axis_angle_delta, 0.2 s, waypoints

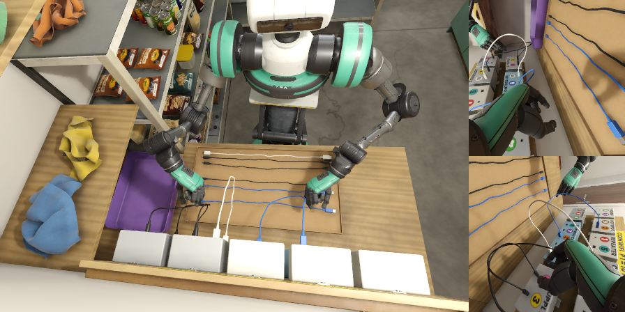R 559 -235 273, 68 -12 -72, -6 98 -21, 16, tips 15 25 124, 15 69 125, 7 43 74, -10 40 66, -22 39 60. L 468 175 139, 70 15 -69, -22 97 -1, 16, tips 15 -25 125, 15 -69 125, 7 -44 74, -10 -40 66, -21 -39 59. Base. Camera 699 50 1034, -38 -21 -90, -20 97 -14

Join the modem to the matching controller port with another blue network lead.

right position: -2.5 -0.2 -1.5; rotation: 0.15 -0.10 -0.98 8.6; gripper: 1.6; thumb: 0.0 0.0 0.0; index: 0.0 0.0 0.0; middle: 0.0 0.0 0.0; ring: 0.0 0.0 0.0; little: 0.0 0.0 0.0
left position: -0.1 0.3 -0.9; rotation: -0.01 -0.05 1.00 10.0; gripper: 1.5; thumb: 0.1 0.0 0.0; index: 0.0 0.0 0.0; middle: 0.0 0.0 0.0; ring: 0.0 0.0 0.0; little: 0.1 0.1 -0.1
base: 0.0 0.0 0.0
